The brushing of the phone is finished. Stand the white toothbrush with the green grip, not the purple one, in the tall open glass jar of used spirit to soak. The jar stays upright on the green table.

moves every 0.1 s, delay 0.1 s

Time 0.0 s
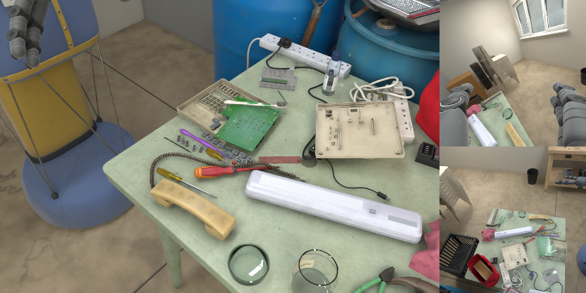C546 R440572385542530414413539471152t500408677i515590678m485590678e332471431

R500499502
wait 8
R501499503t500501500i500499500m500499500
R506502509503501498500t500509500i500491500m500491500
R512505516506502495500t500512500i500488500m500488500
R517508522508503493500t500511500i500489500m500489500
R520511526510503492500t500508499i500490499m500490499e519503504
R523514530512503490500t500507499i500489499m500489499e520504504
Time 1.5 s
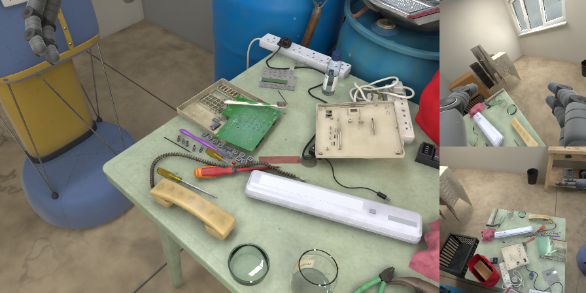C546 R444574390541533415415546476136t500420677i515578679m485578679e337471433

R524515532513503489500t500506500i500489500m500489500e520505502
R525516533514503488500t500506500i500488500m500488500e521506499
R526517533514503487500t500507500i500488500m500488500e520508496
R525518532514503487500t500508500i500488500m500488500e519509495
R524518532514503487500t500508500i500488500m500488500e518510494
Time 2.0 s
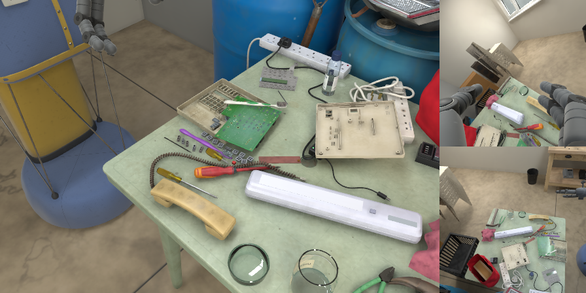C546 R456583407544544422425566495109t500430677i515561678m485561678e348473436

R523517531515503487500t500509500i500488499m500488499e518510492
R523518530515503487500t500509500i500488494m500488494e517511490
R522518529514503487500t500510500i500488488m500488488e518512490
R522519529514503487500t500510500i500487484m500487484e518513490
R522519528514502487500t500510499i500489488m500489488e518513489
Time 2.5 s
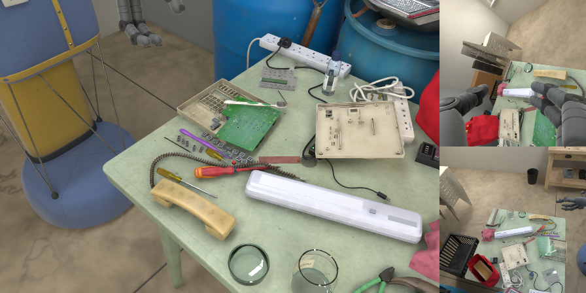C546 R468594422550552431443580519077t500443677i515542672m485542672e358478434

R521520527515502487500t500512491i500489493m500489493e518514488
R520521526515503487500t500512487i500491498m500491498
R520521526515503487500t500512484i500494499m500494499
R520522526515503488500t500511489i500496500m500496500
R519522526515503488500t500509494
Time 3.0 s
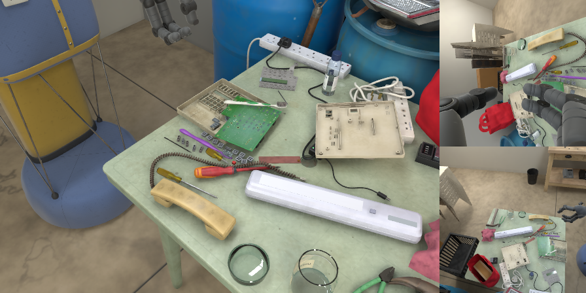C546 R479605436559557443463582544042t500462664i515526660m485526660e369485431

R518523525516504490500t500507498e519520486
R518523524517504492500t500505500e516521483
R518523522518504495500t500498501i500499499m500499499e513523479
R517523520518504498500t500502501i500500499m500500499e512525476
R516523519518505501500t500502500i500501500m500501500e513525476
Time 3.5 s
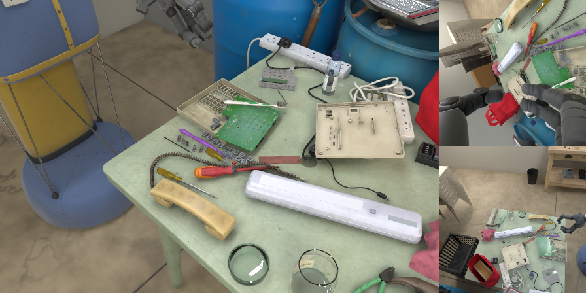C546 R489618449564563455480570569030t500472658i515524660m485524660e379495425

R515523519518506503500i500501501m500501501e514526478
R514524518518507506500e514526481
R514524516517507508500
R513522514515507509500
R512523513514508511500
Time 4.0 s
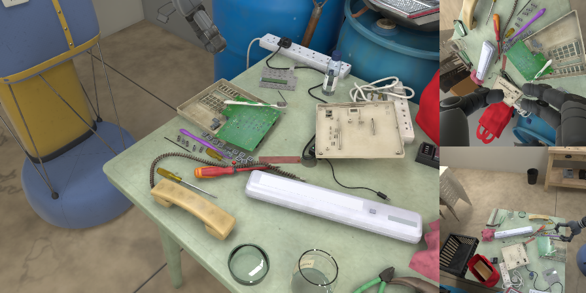C546 R496631459554579470486543589029t500473659i515525660m485525660e387507416

R511524512514508512500
R510524511513508512500e521527495
R509525509512508512500e521526497
R508525509512509512500
R507525507511509512500
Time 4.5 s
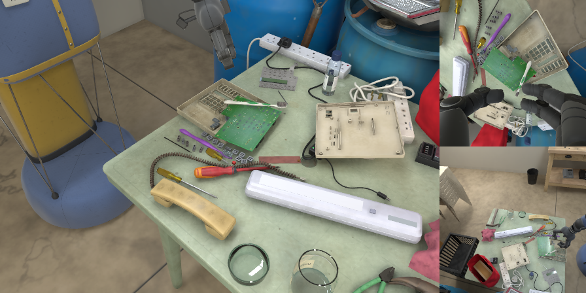C546 R501644464531594484494519598029t500474659i515525660m485525660e398520414

R506525506509508511500
R504523504508507510500
R503522503506506508500
R502519502505505506500
R501515502503504504500
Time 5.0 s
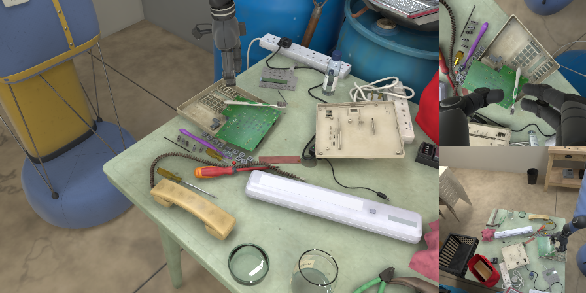C546 R503658467511599496506503600029t500474659i515525660m485525660e407534414

R500508501
R500502501500501501500
hold
hold
hold
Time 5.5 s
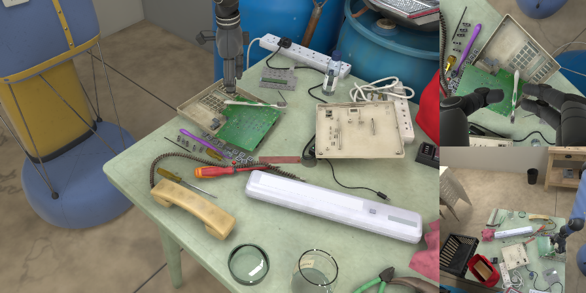C546 R504662467507600499509501600029t500474659i515525660m485525660e410538414

hold
R499498501
R499498502e500499501
Re500499501
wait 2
R501504503
R501510506501500500500
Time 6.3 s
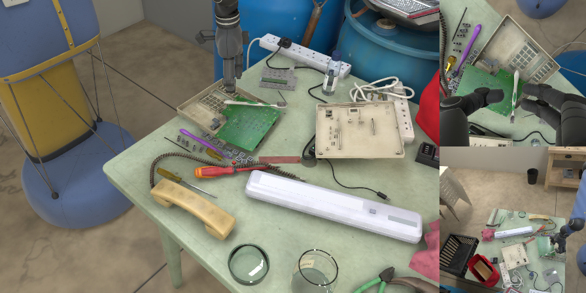C546 R504662468507600499509501600029t500474659i515525660m485525660e410537414

R501516507
R501518505
R500520504
R500521503
R500520502e507513501
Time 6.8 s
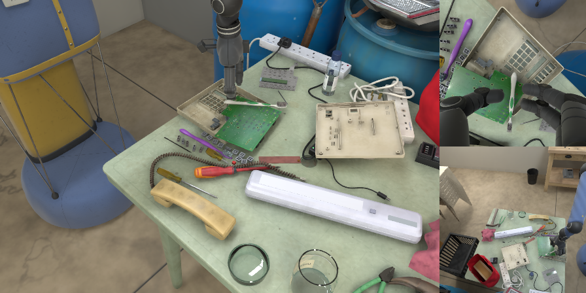C546 R504670470507600500509500600029t500474659i515525660m485525660e413543414

R500518501
R500515501
R499514501
R499511501
R500509501
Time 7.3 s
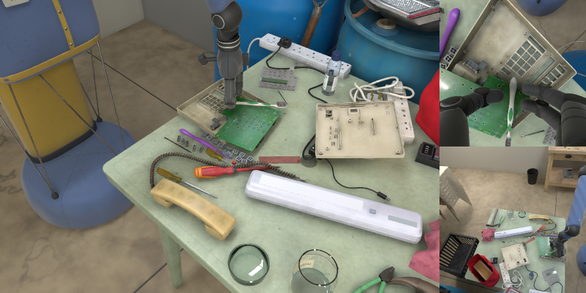C546 R504680470507600500509500600029t500474659i515525660m485525660e415549414

R500506501
R500504501
hold
hold
hold
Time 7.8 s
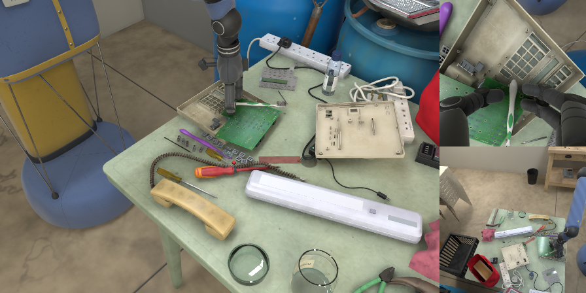C546 R504683470507600500509500600029t500474658i515525660m485525660e416551413

Rt500505500i500494499m500494499
hold
Ri500495500m500495500
Rt500503500i500495500m500495500
Ri500495500m500495500
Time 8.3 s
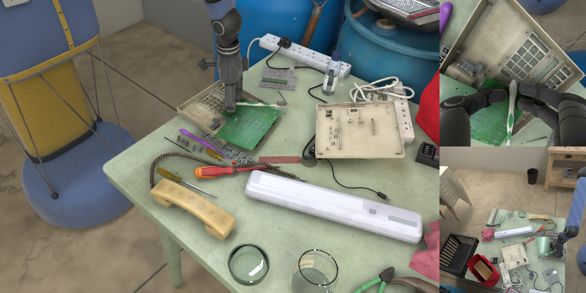C546 R504683470507600500509500600019t500478658i515520660m485520660e416551413

Rt500503500i500495500m500495500
Rt500503500i500495500m500495500
Rt500504500i500495500m500495500
Rt500504500i500495500m500495500
Rt500504500i500495500m500495500
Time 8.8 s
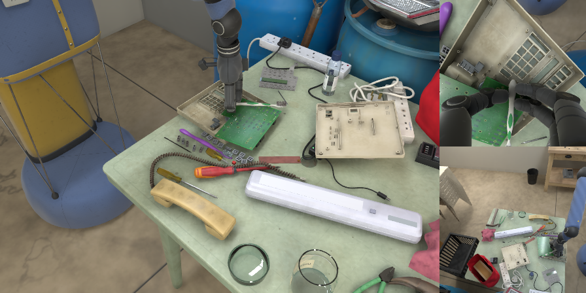C546 R504683470507600500509500600007t500483659i515512660m485512660e416551413

Rt500501500i500495500m500498500
Rt500501499i500500499m500499499
Rt500503498i500499498m500498498
Rt500504497i500498498m500497498
Rt500505497i500496498m500495498
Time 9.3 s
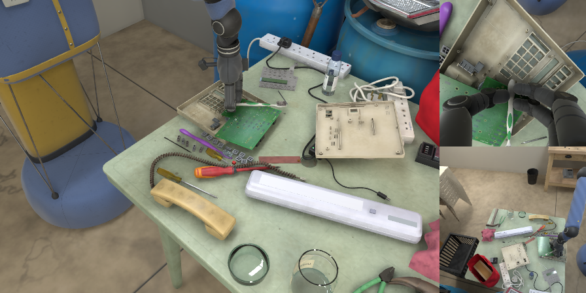C546 R504683470507600500509500600004t500484659i515510660m485511660e416551413

R499497501
R499494501
R500491501
R500488501
R500486501
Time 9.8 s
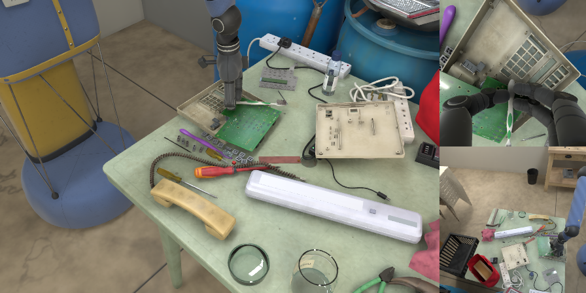C546 R504681470507600500509500600004t500484659i515510660m485511661e415550413

R500485501
R500485501e498491503
R499488501
hold
R500498501
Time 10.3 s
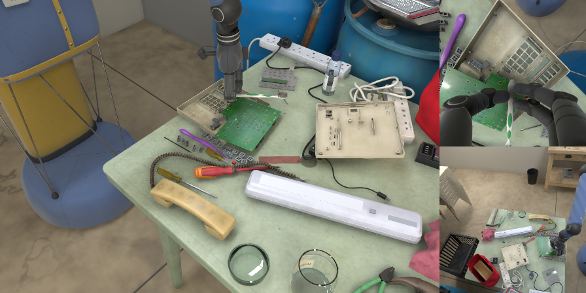C546 R504674470507600500509500600004t500484659i515510660m485511661e414545414

hold
hold
R500489500499500499500
R500480500498500497500
R499475499495497494500
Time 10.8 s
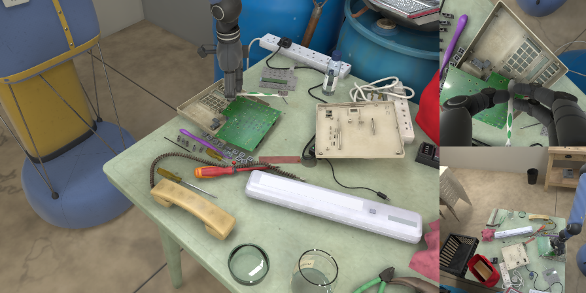C546 R504672470508600499509500600004t500484659i515510660m485511661e413545414

R499476497493494491500
R501474494491491489500
R502472490490490489500e484472502
R502470486489489489500e483470503
R503470483488489489500
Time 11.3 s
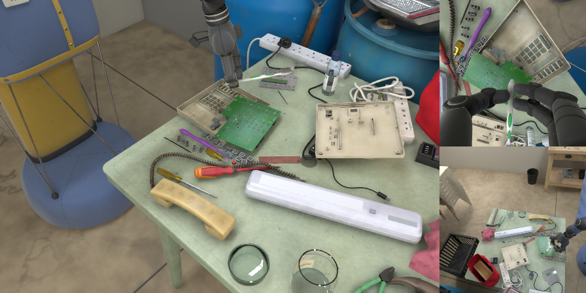C546 R505659466526596488497513599004t500484659i515510660m485511661e406532414

R504471479487488489500
R505472475486488490500
R506471470486488491500
R507471468486489492500e480481497
R508473462485489493500e481483496
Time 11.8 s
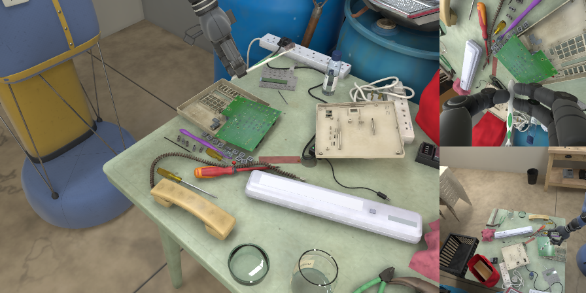C546 R509644452546585475481537591004t500484659i515510660m485511661e396519413

R510474460484489494500e482486495
R511475456483489495500e484489495
R512476453483490496500e485491495
R512477451483491498500e488492495
R512479451483492500500e491495496
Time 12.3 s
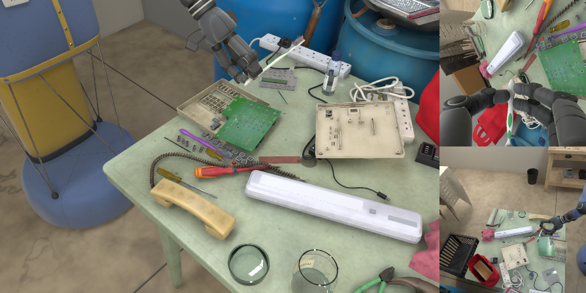C546 R515631428560571463469563571004t500484659i515510660m485511661e387511411

R512481450483492502500e494497498
R513482449483493503500e495507489
R513483448483494504500e497514482
R513486447484494505500e499520478
R514487447484494506500e501520480
